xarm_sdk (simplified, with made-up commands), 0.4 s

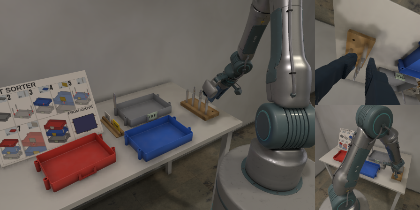R 527 -72 910, 47 17 -87, -34 94 0, 25. Camera -382 499 1465, 83 -27 -49, -31 -95 0
arm.set_servo_cartesian([527.0, -71.8, 910.1, 179.8, 29.9, -160.0])
arm.set_gripper_position(232)

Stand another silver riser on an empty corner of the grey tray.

arm.set_servo_cartesian([539.5, -67.0, 887.8, 179.8, 29.9, -160.0])
